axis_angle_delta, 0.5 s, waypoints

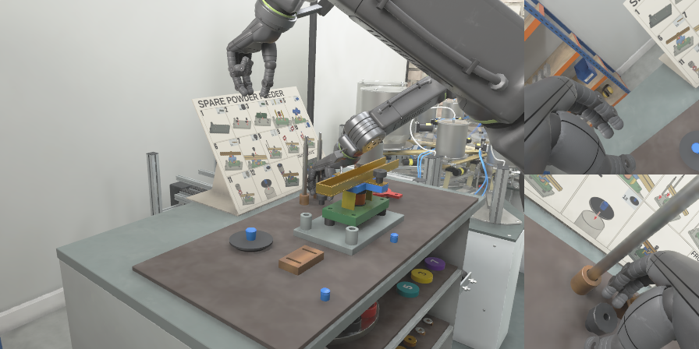R 602 -179 37, 6 -1 -100, 99 -16 6, 38, tips 13 14 105, 20 65 105, 5 64 105, -9 34 55, -18 33 50. L 534 138 321, 0 0 -100, -100 0 0, 25, tips 13 -21 105, 20 -58 105, 5 -58 105, -8 -34 56, -18 -33 50. Base. Camera 29 688 397, 64 -71 -29, -75 -67 0

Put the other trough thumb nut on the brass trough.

right position: -0.1 0.0 -0.3; gripper: 2.0; thumb: 0.0 1.2 0.0; index: 0.0 -1.1 0.0; middle: 0.0 -1.1 0.0; little: 0.0 0.0 0.0
left position: 0.0 0.0 0.0; gripper: 2.5; thumb: 0.0 0.1 0.0; index: 0.1 0.0 0.1; middle: 0.0 0.0 0.0; ring: 0.0 0.0 0.0; little: 0.0 0.0 0.0
